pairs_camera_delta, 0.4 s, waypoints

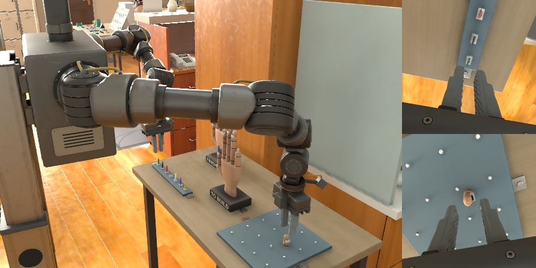R 247 261 1115, 0 92 39, 40 36 -84, 30. L -172 59 1571, 1 92 39, -86 21 -47, 15. Base. Camera 749, -1 -92 -39

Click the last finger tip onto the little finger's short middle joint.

R: position x=-1 y=+43 z=+18 rotation rx=-0.1 ry=-1.4 rz=-1.0 | L: position x=+0 y=+0 z=+1 | base forward=+0 left=+0 turn_left=+0.0
